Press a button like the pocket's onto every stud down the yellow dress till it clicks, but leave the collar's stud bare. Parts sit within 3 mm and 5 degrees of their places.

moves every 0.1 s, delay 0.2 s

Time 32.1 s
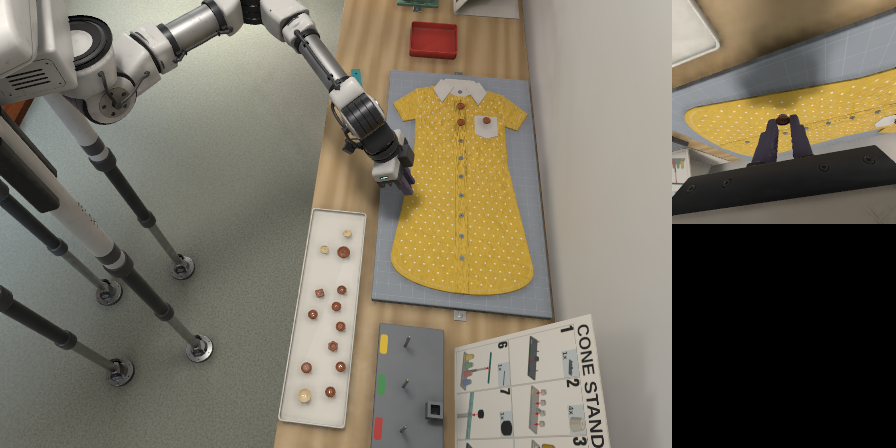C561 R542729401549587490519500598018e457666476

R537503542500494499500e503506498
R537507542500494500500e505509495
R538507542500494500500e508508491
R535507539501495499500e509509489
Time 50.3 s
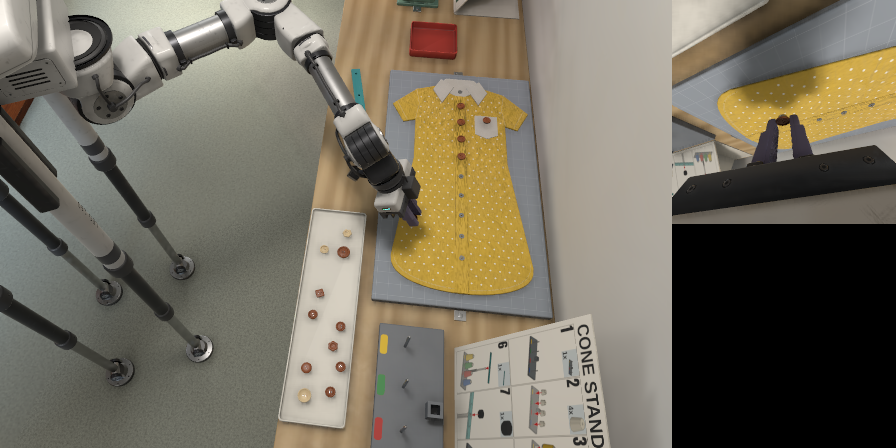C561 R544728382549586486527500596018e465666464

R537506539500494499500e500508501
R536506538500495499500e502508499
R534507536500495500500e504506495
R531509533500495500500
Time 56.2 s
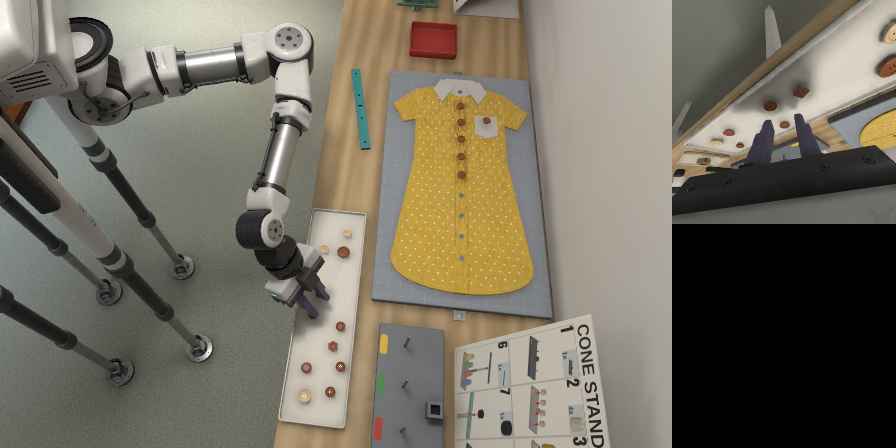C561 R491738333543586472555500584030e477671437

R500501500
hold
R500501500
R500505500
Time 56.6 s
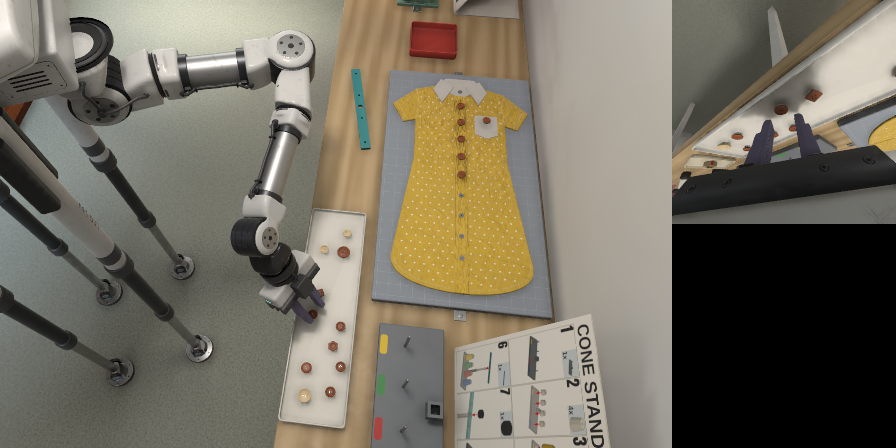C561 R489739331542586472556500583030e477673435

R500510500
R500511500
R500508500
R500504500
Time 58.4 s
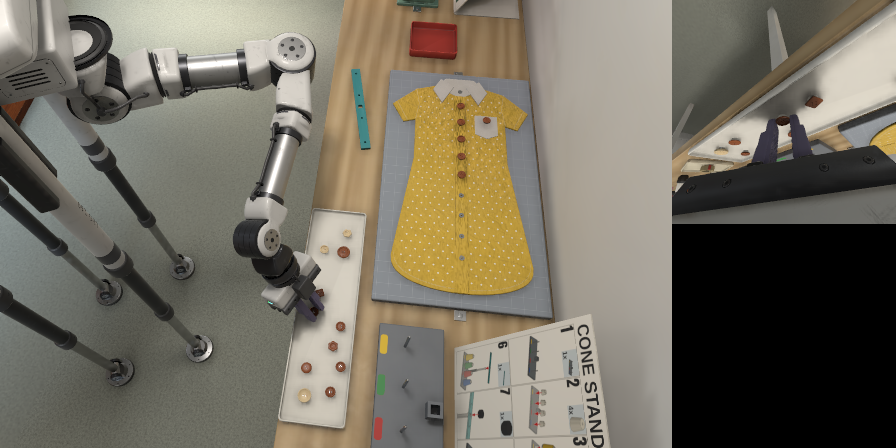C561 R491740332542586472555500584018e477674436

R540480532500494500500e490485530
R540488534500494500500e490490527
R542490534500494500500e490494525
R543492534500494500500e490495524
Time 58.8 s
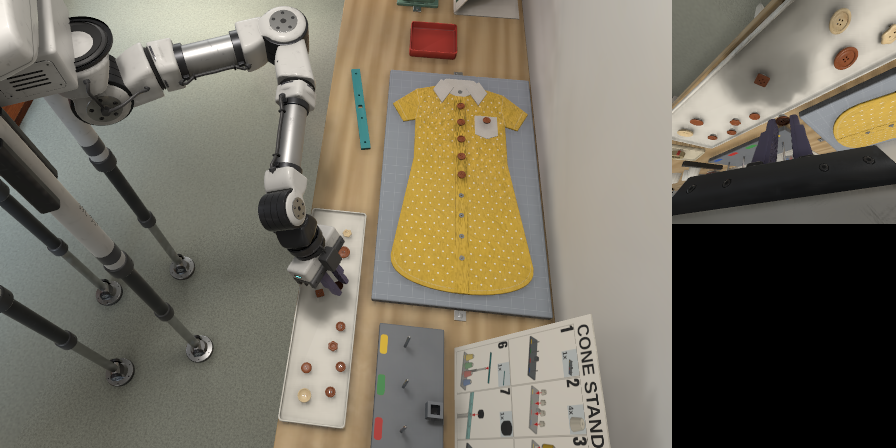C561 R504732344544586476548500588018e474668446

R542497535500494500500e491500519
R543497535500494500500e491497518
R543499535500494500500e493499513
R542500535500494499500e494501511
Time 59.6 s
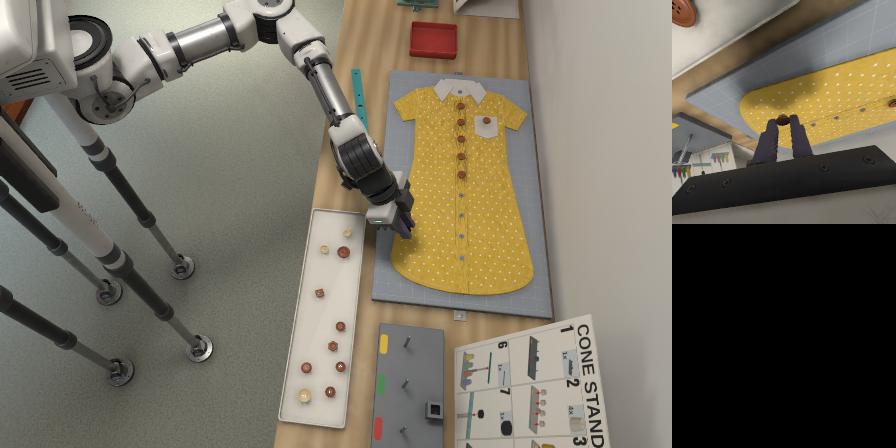C561 R540729374548586484532500595018e467666461

R543505535500494499500e501506499
R542506534500494499500e503508496
R539507532500494499500e505506493
R535510529500495500500
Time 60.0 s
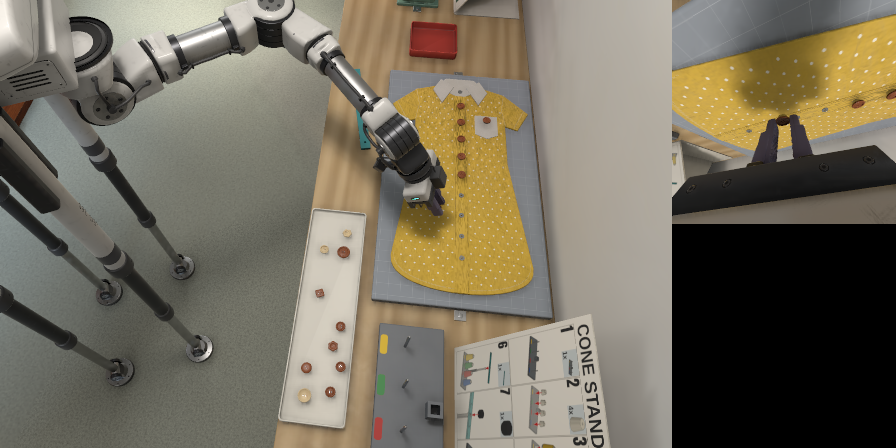C561 R558731390549586488524500597018e467669461

R528508523500496500500
R519507515
R509504507501499499500
hold
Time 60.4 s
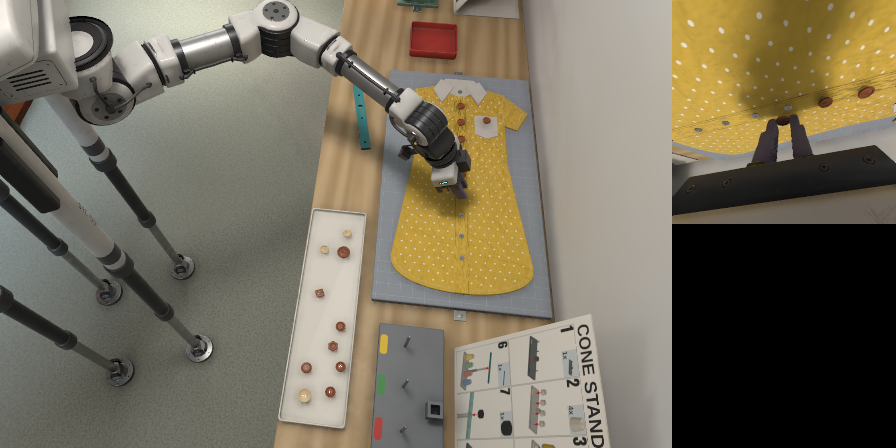C561 R571734401549587491517501598018e469672458

hold
R500503500
R500507500
R500509500
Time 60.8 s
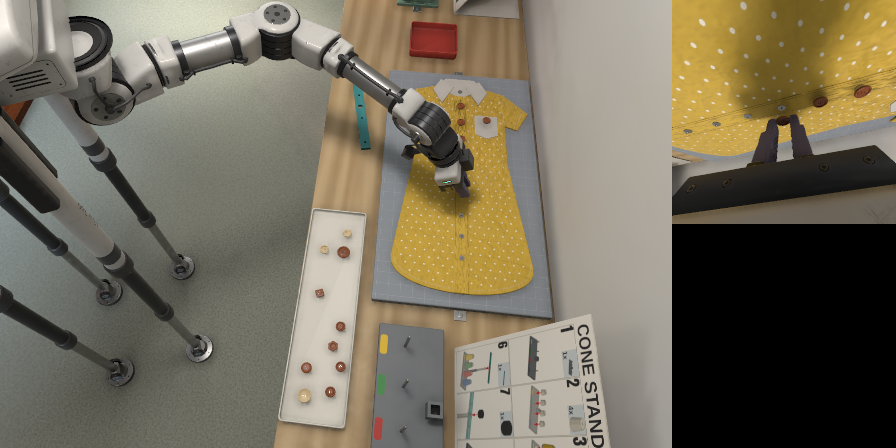C561 R573735402550586492517500599018e469673457

R500508500
R500505500
hold
hold
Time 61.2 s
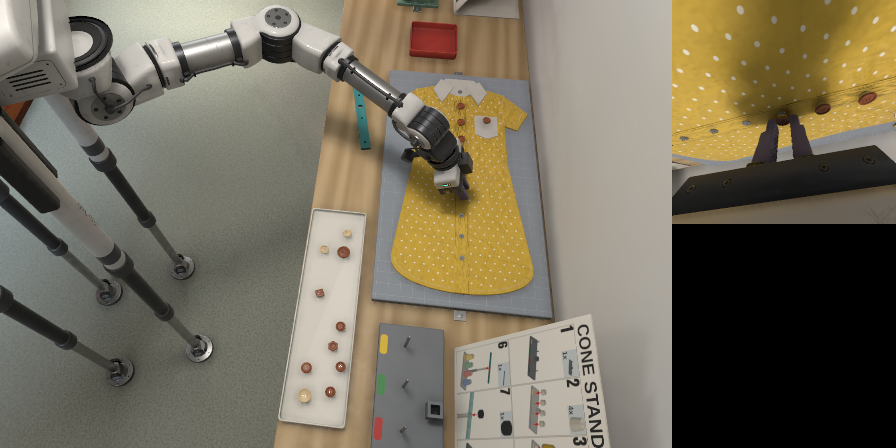C561 R573738402550586492517500599018e470675457

hold
R500503500
R500506500
R500507500
hold
R500502500e502497498
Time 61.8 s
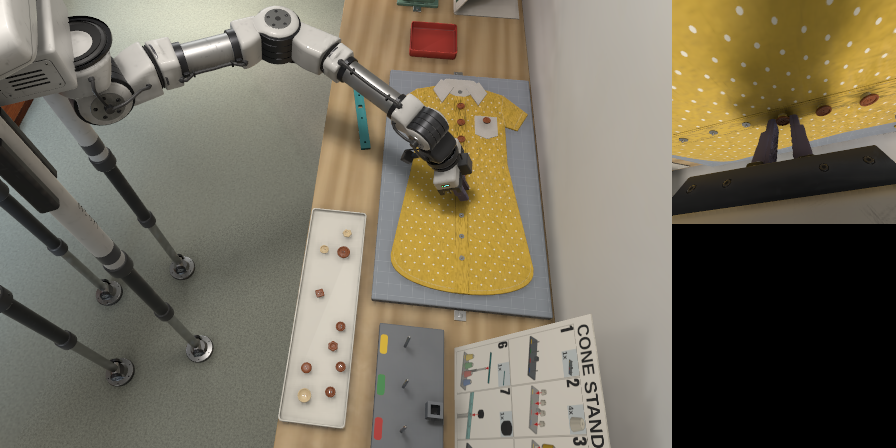C561 R573739402550586492517500599018e470676457

R500499500
R500498500
hold
hold
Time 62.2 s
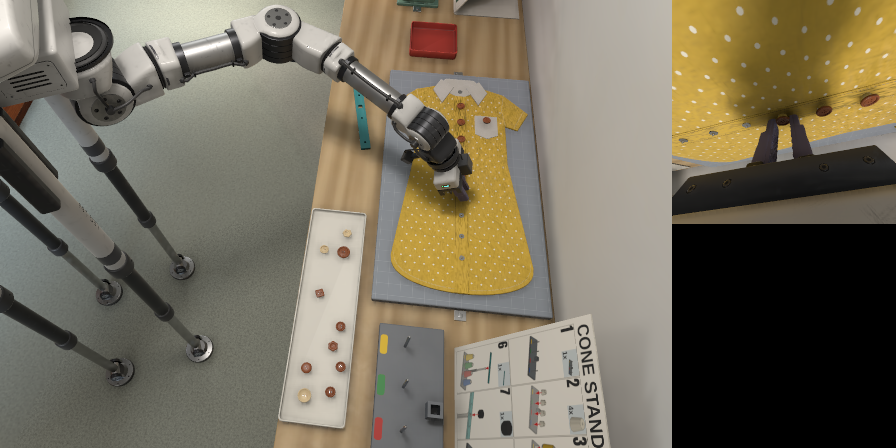C561 R573739402550586492517500599018e470675456

R500498500499500500512
hold
R500498500500500500500
hold
hold
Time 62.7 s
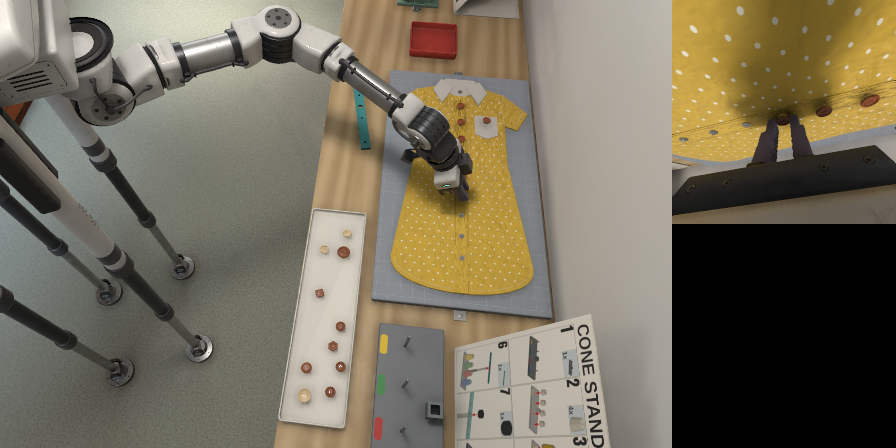C561 R573739402550586491517501599018e470675457

hold
R496495497500501500500
R491485490500502500500
R482478480500504500500
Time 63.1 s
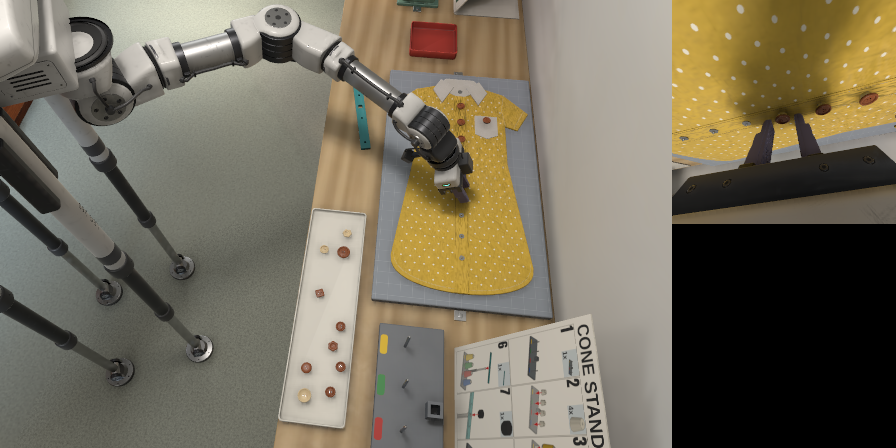C561 R573738402550586491517500599030e470675456

R471480469500505500500e497485506
R464485462500506499500e498485504
R461489458500506500500e499487501
R461493458500506500500e502492496
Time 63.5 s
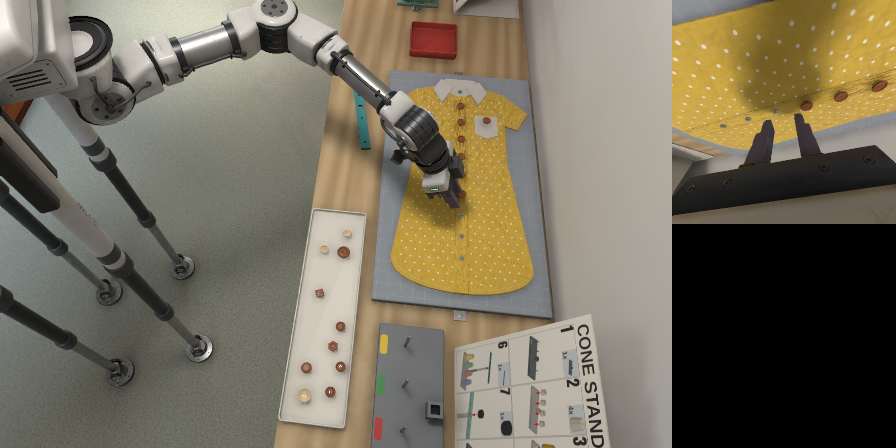C561 R564730392550586488523500597030e469670459

R461495457500506500500e503495494
R461498457500506500500e504497492
R461499457499506500500e506498488
R461501458500506500500e507497485
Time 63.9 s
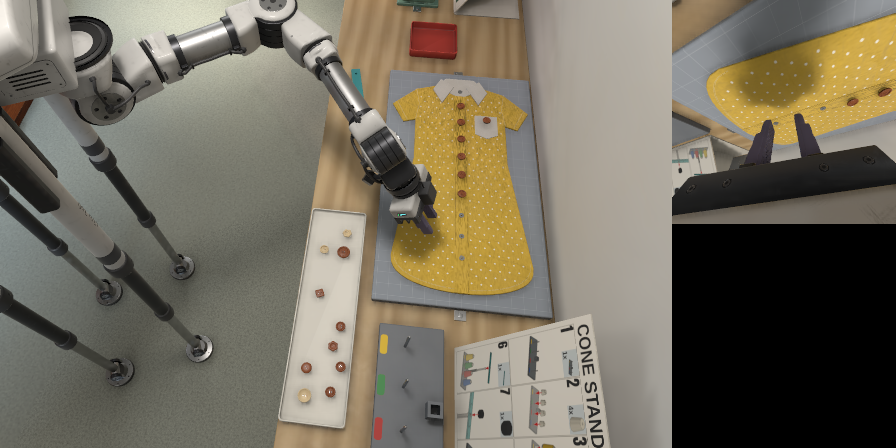C561 R547727374549586484531500595030e469666458

R460503457500507500500e508498482
R460505458500507500500e508503482
R461507458500506500500e509503478
R461509458500506500500e509505476
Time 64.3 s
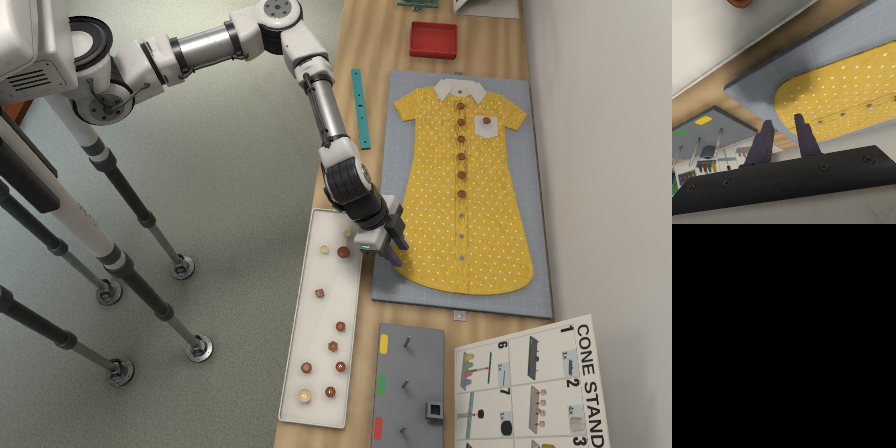C561 R531728355548585479540500592030e472665452

R461511458500506500500e510507472
R463513460499506500500e509510472
R466515463499506500500e508510472
R472519471500505500500
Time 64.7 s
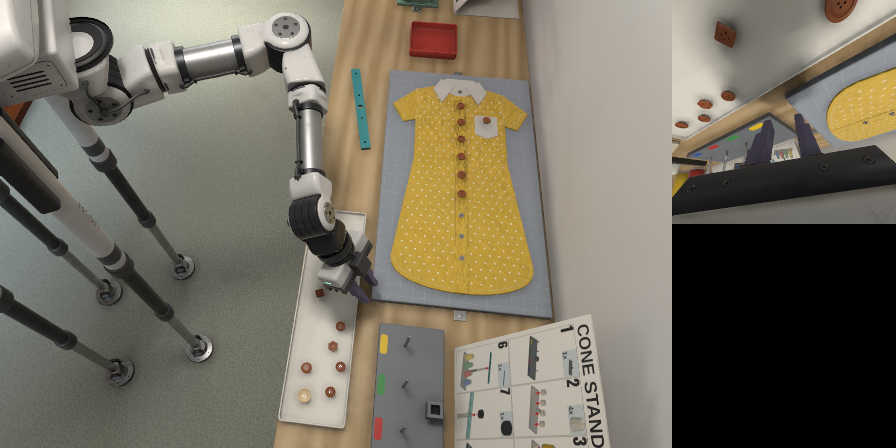C561 R515731337546585475548500588030e476668441

R481516480500503500500
R489510488500502500500
R495505494
hold
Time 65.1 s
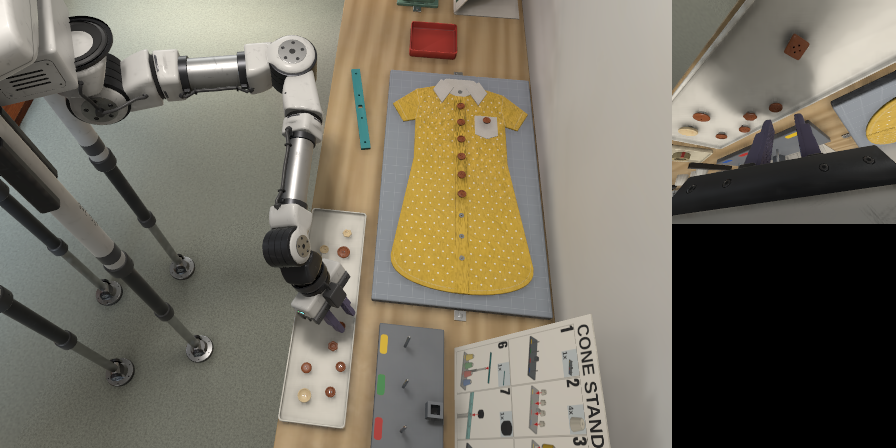C561 R504739326545585472553500585030e478672431

hold
hold
R500505501
R500510501e500502500
R500511501
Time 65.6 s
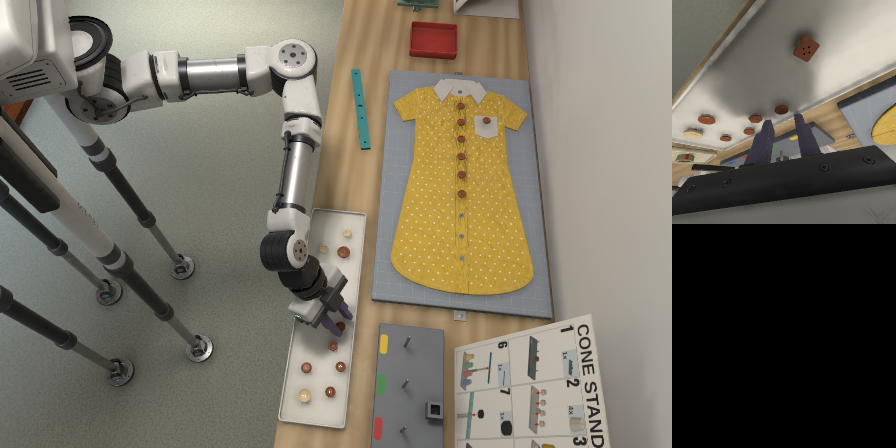C561 R504739325544585472554500584030e478673430

R500508500
R500505499
hold
hold
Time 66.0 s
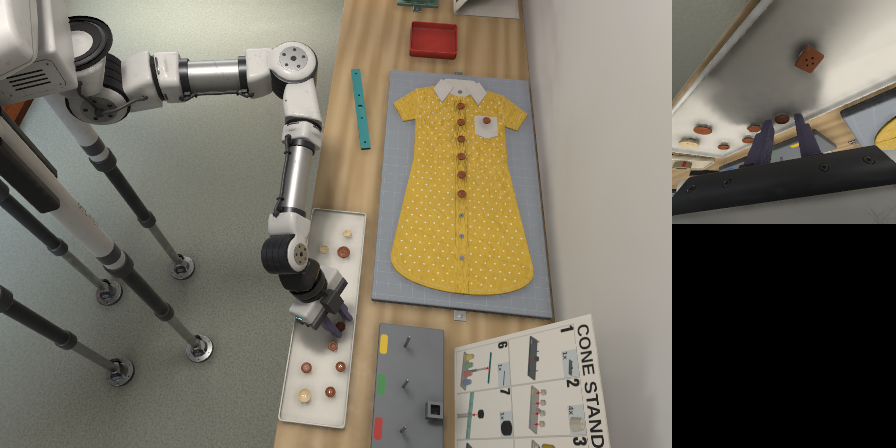C561 R504743325545585472554500584030e478675430

hold
R500500500500500500470
hold
hold
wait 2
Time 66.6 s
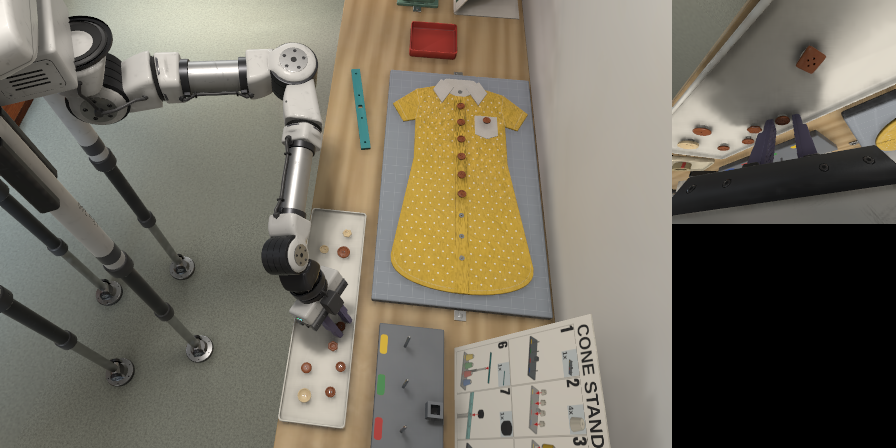C561 R504744325545585472554500584019e478675429

hold
R502494502
R505483506500498500500
R514475513500496500500
R525473522500495500500e497483520
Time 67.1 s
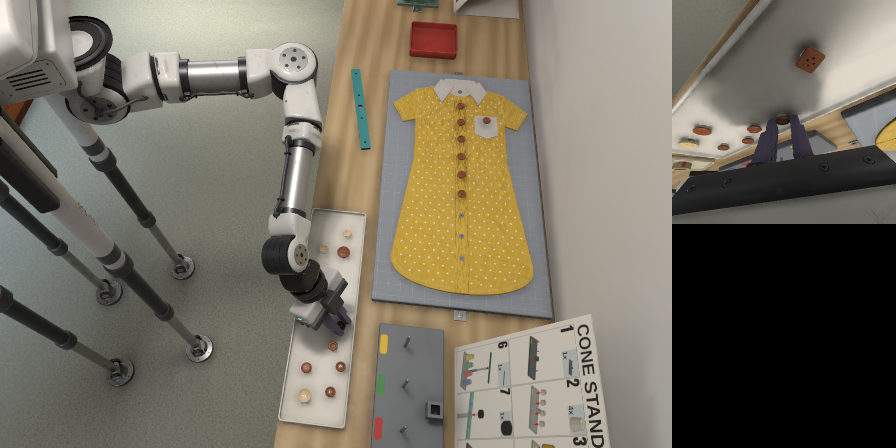C561 R504744325544585472554500584018e478675430

R533477530500495500500
R537483534500495500500e493487527
R538489535500495500500e493493524
R539492535500495500500e493496522
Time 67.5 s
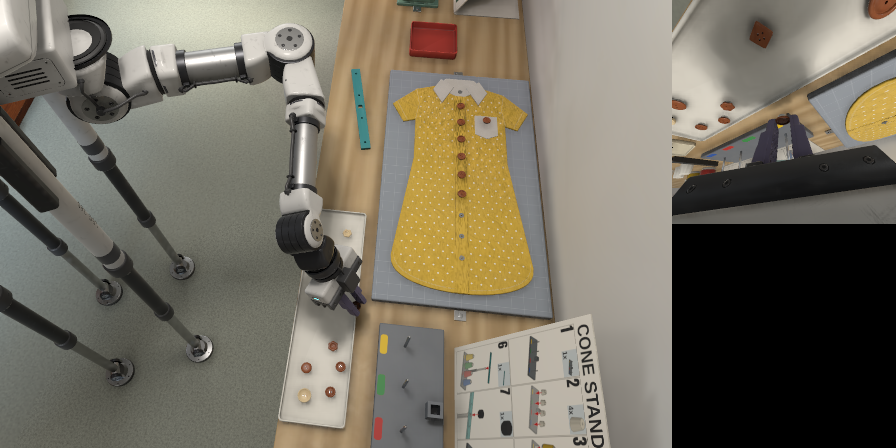C561 R513732334546585475548500588018e477669437

R539495535500495500500e493496520
R539498536500494500500e494498516
R540499536500494500500e494500515
R540500535500495499500e495503513
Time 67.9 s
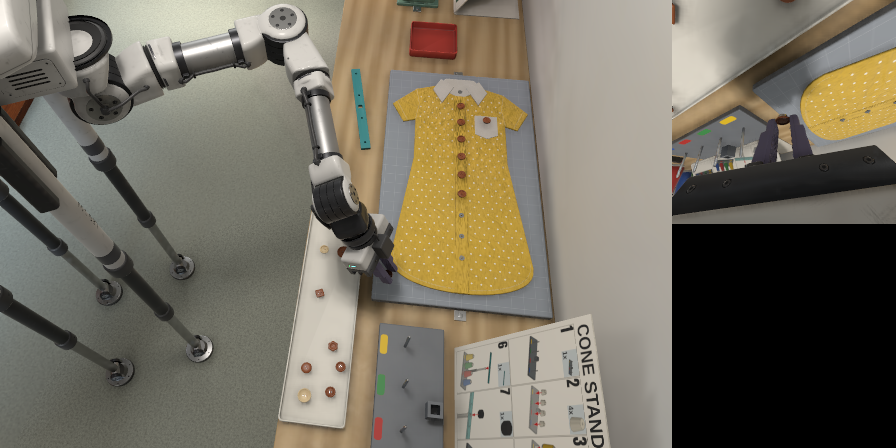C561 R527729347547585478542500591018e474666447

R539502535500495499500e496504510
R539503535500495500500e497504507
R539505536500494500500e498507505
R539505536500494500500e499506504
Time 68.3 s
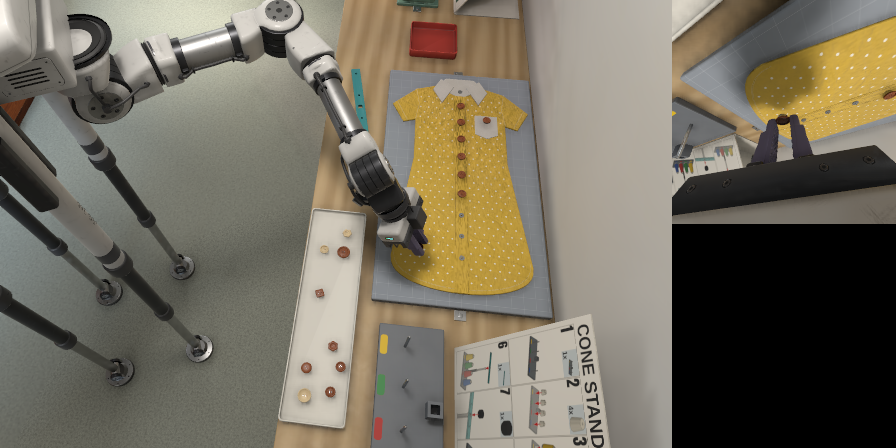C561 R546729364550585482534500594018e472667452

R537508534500495499500e501507500
R534509531500496499500e502508497
R529509526500496500500e502507496
R521508519500497500500
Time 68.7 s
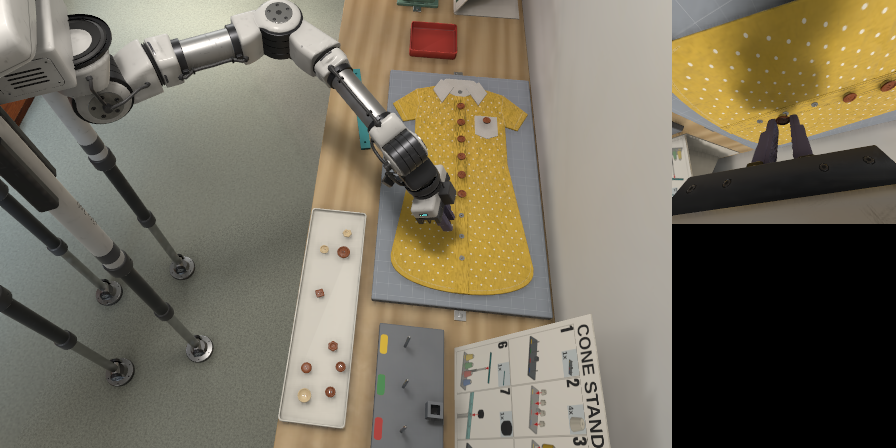C561 R560731378550585485527500596018e471670453

R512506512500498499500
R506501505
hold
hold
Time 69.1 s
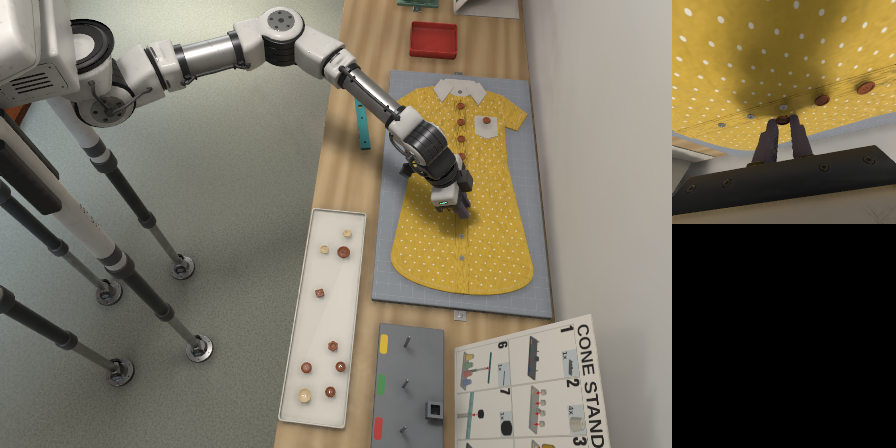C561 R571735389551585488523500597018e472673452

hold
R499504500
R499507500
R500509500
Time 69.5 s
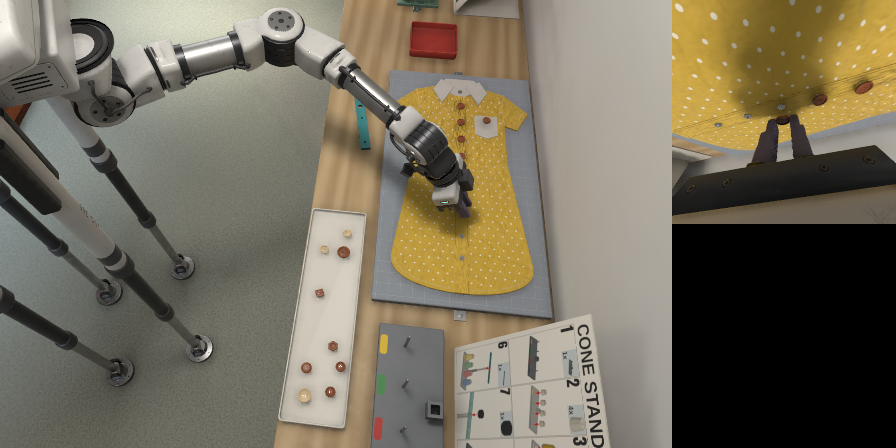C561 R572735389552585488522500597018e472673452

R500508500
hold
R500501500
R500500500500500501500
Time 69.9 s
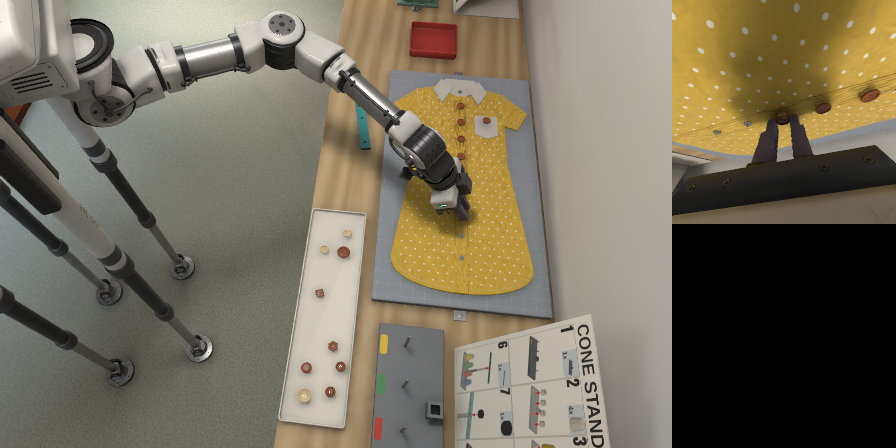C561 R572738389552585488522500597018e472675452

hold
hold
R500504500
R500507500
hold
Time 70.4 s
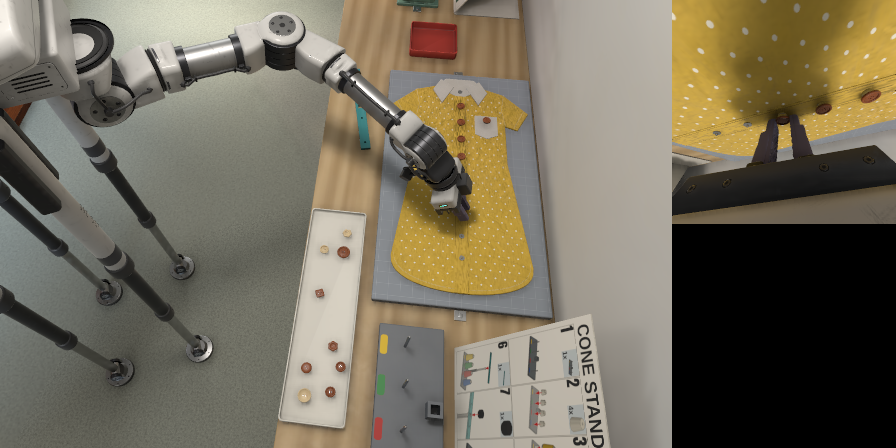C561 R572738389551585488522500597018e472675452

hold
R500503500
R500499500
R500498500
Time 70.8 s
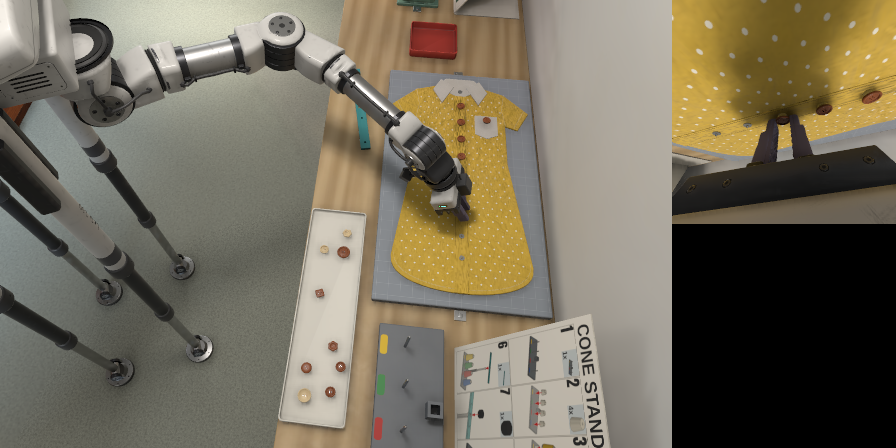C561 R572739389552585488522500597018e472676452

hold
hold
R500498500500500500512
hold
hold
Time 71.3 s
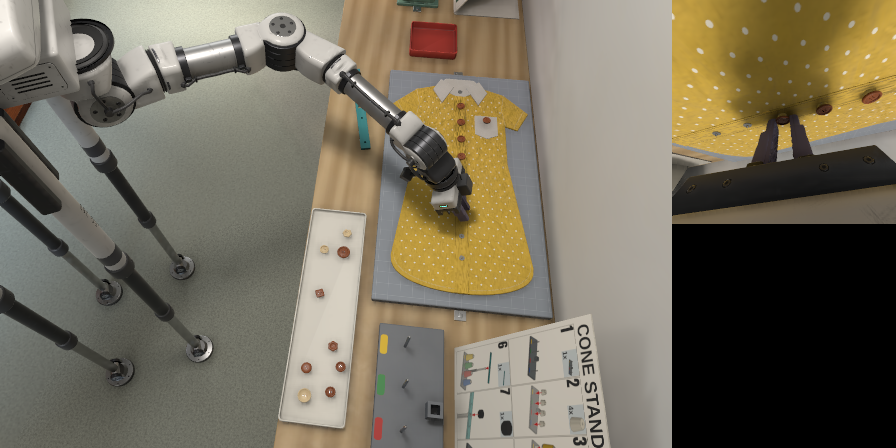C561 R572739389551585488522500598018e472676451

hold
R496495498
R490486493500501499500e499488505
R481480484500502499500
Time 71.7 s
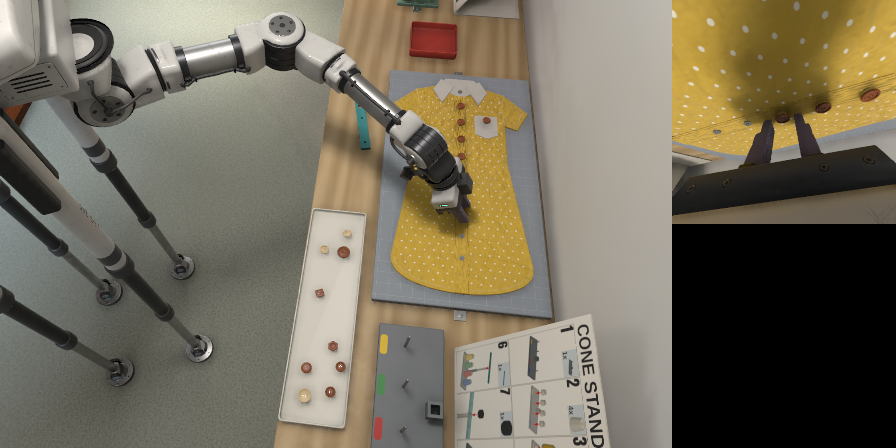C561 R572738389551585488522500598030e472675451

R470481474500503500500
R463484466500503500500e498486503
R461489464500503500500e500487499
R462493463500503500500e503490493
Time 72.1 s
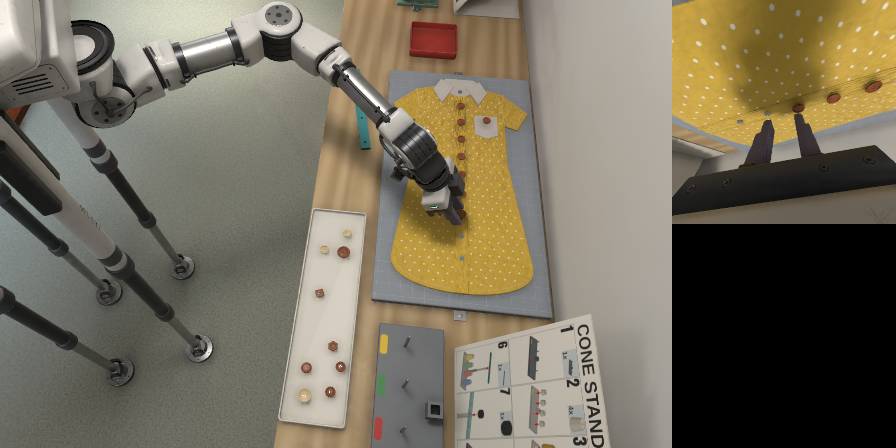C561 R564731382551585487525500597030e471670454

R462496462500503500500e504493490
R462498461500503500500e505497488
R463498460500503500500e507497482
R464499459500503500500e508496478
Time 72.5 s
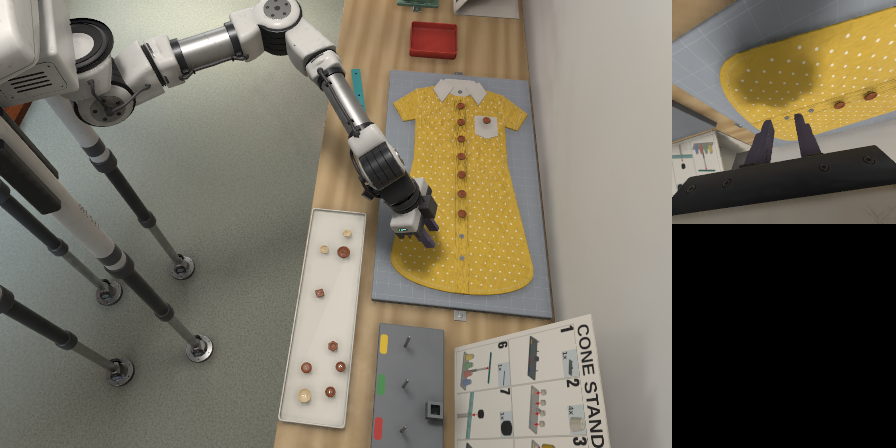C561 R548727366551584484529500596030e472666452

R465501459500503500500
R466503458500503500500
R466504457500503500500e509503469
R468505457500503500500e508502467
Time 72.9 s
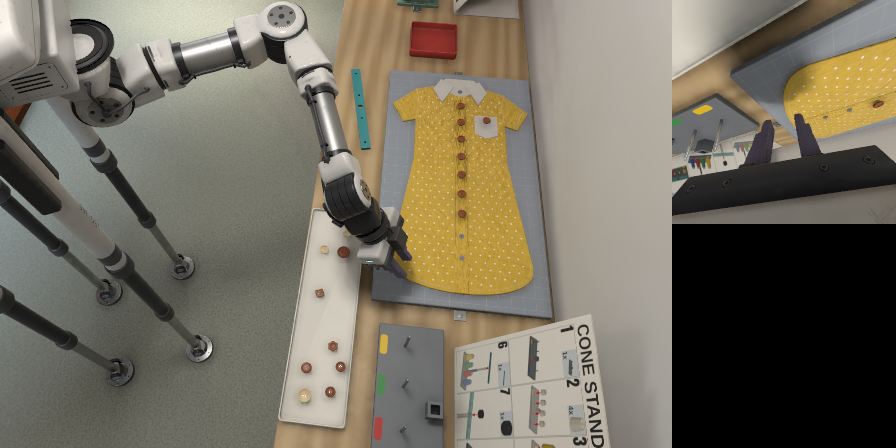C561 R533727349551584482533500595030e475665444

R469507457500503500500e507503464
R469509456500503500500e506507462
R471510456500503500500e504506462
R473513458e503509461
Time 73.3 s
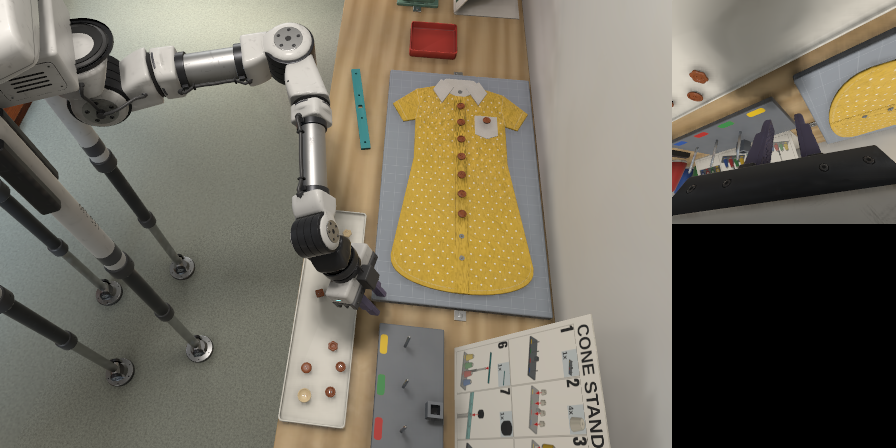C561 R519729330550584480537500593030e478666430

R476516461500502500500e501512464
R480516467499503500500e500510469
R486517477
R493509486
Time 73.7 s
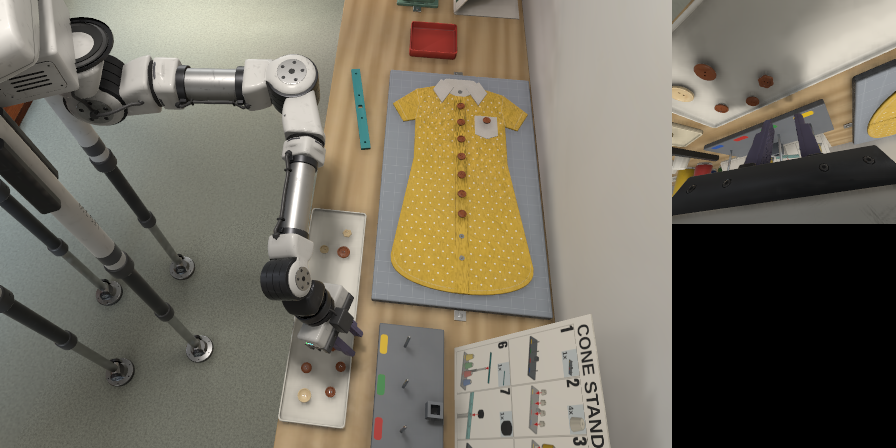C561 R508734312550584479540500592030e480670413

R497504494
hold
hold
hold
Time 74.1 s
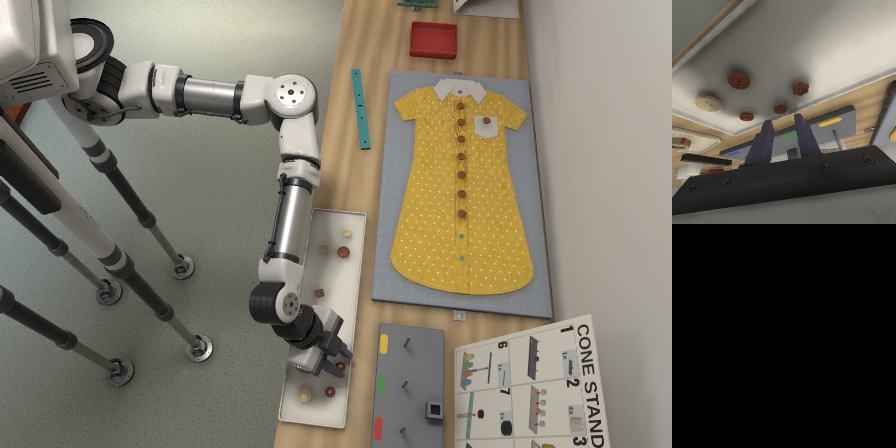C561 R504739305549584477541500591030e479673407

R499505500
R499510500
R500511500
R500508500
R500504500
